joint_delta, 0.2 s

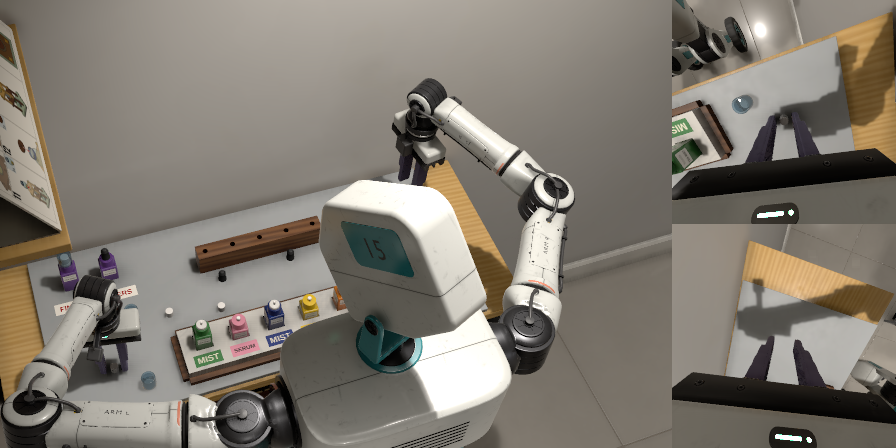R joints 87 39 -77 70 -96 100 111, 569 -289 159, 0 0 -100, -99 -16 0, 36. L joints 96 74 -113 106 -93 73 -158, 408 399 32, 0 0 -100, 17 98 0, 30. Torso joints 354. Base. Camera -544 404 1728, 54 -26 -80, -35 -94 7

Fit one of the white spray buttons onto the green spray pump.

L495499498498498493500478 B500500500
